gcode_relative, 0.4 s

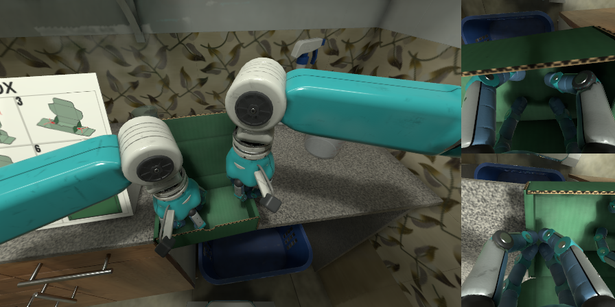R 354 -33 72, 1 0 -100, 53 85 1, 6, tips 0 -9 123, 9 0 127, 0 10 123, -9 0 123. L 328 93 15, 6 -5 -100, -75 66 -8, 33, tips 0 18 122, 27 0 123, 0 -28 123, -28 0 123. Base. Head 0 45. Camera 154 0 383, 71 0 -70, 0 -100 0

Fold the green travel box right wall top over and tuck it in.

T1 G91 G1 X0.0 Y0.0 Z0.0 A0.0 B0.0 C0.0 S9.0
T1 M100 (thumb) 0.0 -1.7 2.8
T1 M100 (ring) -0.9 0.0 0.9
T2 G91 G1 X-0.3 Y0.0 Z0.1 A0.0 B0.0 C0.0 S40.4
